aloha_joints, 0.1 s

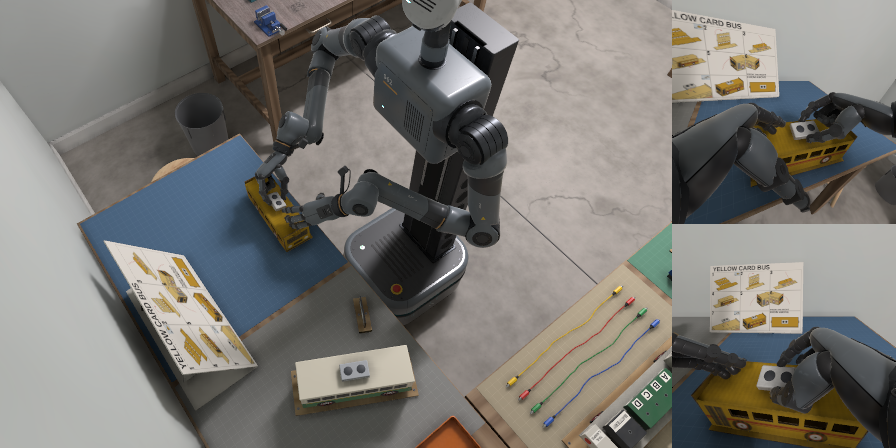R joints -7 55 -35 129 2 -36 91, 484 -127 99, 22 61 -76, 97 -20 12, 17, tips 17 23 123, 25 68 124, 6 45 63, -14 43 57. L joints -3 24 -45 130 9 -55 67, 430 -47 113, -2 -70 -71, -100 4 0, 96, tips 17 13 122, 29 -106 123, 6 -107 125, -18 -107 121. Torso joints 697. Base. Camera 818 712 1430, -28 -43 -86, -82 57 -2
[-0.048, 0.419, -0.779, 2.262, 0.149, -0.955, 1.166, 1.00, 0.017, 0.013, 0.122, 0.029, -0.106, 0.123, 0.006, -0.107, 0.125, -0.018, -0.107, 0.121, -0.114, 0.958, -0.615, 2.258, 0.041, -0.624, 1.589, 0.18, 0.017, 0.023, 0.123, 0.025, 0.068, 0.124, 0.006, 0.045, 0.063, -0.014, 0.043, 0.057, 0.697, 0.000, 0.000, 0.000]

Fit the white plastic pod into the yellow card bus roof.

[-0.043, 0.418, -0.777, 2.253, 0.164, -0.961, 1.168, 1.00, 0.017, 0.012, 0.122, 0.029, -0.107, 0.123, 0.006, -0.107, 0.125, -0.018, -0.107, 0.122, -0.042, 1.015, -0.638, 2.274, 0.180, -0.693, 1.591, 0.02, 0.022, 0.049, 0.116, 0.023, 0.044, 0.115, 0.006, 0.044, 0.064, -0.013, 0.043, 0.057, 0.696, 0.000, 0.000, 0.000]
